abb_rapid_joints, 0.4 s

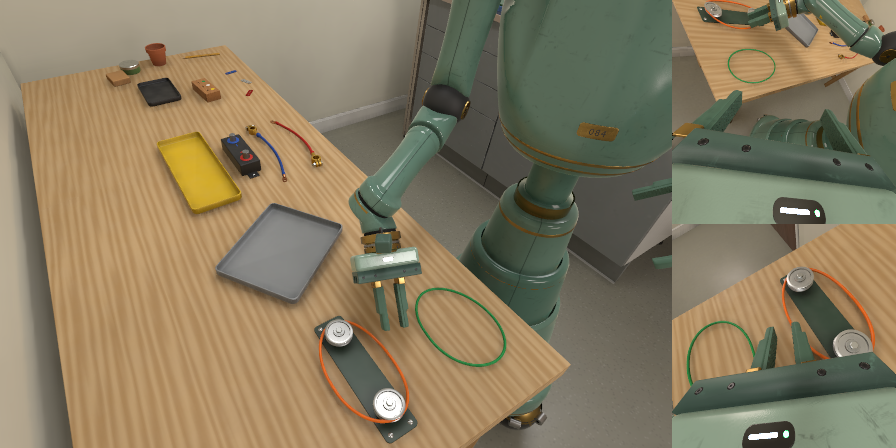R joints 0 2 14 83 62 -61 132, 458 -247 64, 64 40 -65, 53 -85 0, 22. L joints -1 37 -23 125 100 -82 170, 283 91 245, 1 -81 -59, -93 -22 29, 110. Torso joints 501. Camera 880 -214 676, -69 -23 -68, -33 94 2
T_ROB_R: MoveAbsJ [0.4,2.3,13.7,82.7,62.3,-60.9,132.4], vmax, fine, tool0;
T_ROB_R: g_MoveTo 22.0;
T_ROB_L: MoveAbsJ [-1.1,37.4,-22.7,125.0,99.6,-81.7,169.7], vmax, fine, tool0;
T_ROB_L: g_MoveTo 110.0;
Set_torso [500.5];

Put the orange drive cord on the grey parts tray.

T_ROB_R: MoveAbsJ [9.6,0.6,11.5,69.8,57.3,-55.8,129.8], vmax, fine, tool0;
